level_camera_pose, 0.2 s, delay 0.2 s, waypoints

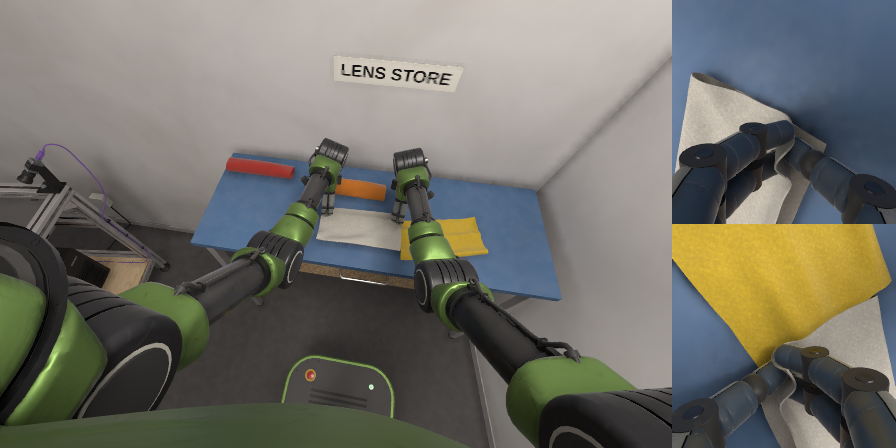R 208 798 498, -6 92 -38, -41 -37 -83, 0, tips 0 -6 146, 12 2 147, -12 3 147. L -33 802 532, -7 91 -42, -10 41 91, 0, tips 0 6 146, 12 -2 146, -12 -4 147. Base. Camera 1670, 0 86 51, 100 0 0
R552699374494592462459463417000t500500500i500500500m500500500 L492700383493591458490541591000t500500500i500500500m500500500 B500500500

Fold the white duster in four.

R553700374494593463460464416001t500518490i500486494m500485493 L492701383493591460490540591000t500481490i500513494m500516492
